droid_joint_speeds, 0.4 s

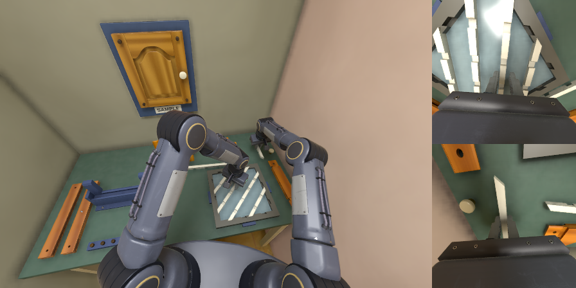R joints 1 76 8 39 -36 55 0, 723 -175 41, 22 -3 -97, -27 96 -9, 13. L joints -31 61 -3 92 -24 39 21, 445 -36 47, 0 0 -100, 47 88 0, 23. Torso joints 576. Base. Camera 54 7 769, 67 7 -74, 11 -99 0

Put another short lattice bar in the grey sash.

[-0.04, -0.50, 0.03, 0.99, -0.18, -0.36, 0.20, 1.00, 0.12, -0.39, -0.21, 0.53, -0.03, -0.22, 0.10, 0.79, 0.000, 0.000, 0.000, 0.000]
